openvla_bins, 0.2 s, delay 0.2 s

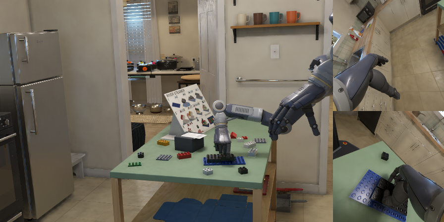R 282 214 1839, 11 97 22, -6 23 -97, 17, tips 16 23 108, 17 64 110, 6 45 63, -10 43 56, -22 42 51. L 343 59 1063, 5 98 21, 100 -6 2, 96, tips 15 12 123, 21 -106 124, 4 -106 125, -13 -107 122, -28 -104 102. Base. Camera 1426, -5 -98 -20

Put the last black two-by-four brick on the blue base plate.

128 128 128 128 128 128 5 128 128 128 128 128 128 128 128 128 128 128 128 128 128 128 128 128 128 128 128 128 255 128 128 128 128 128 128 128 128 128 128 128 128 128 128 128 128 128 128
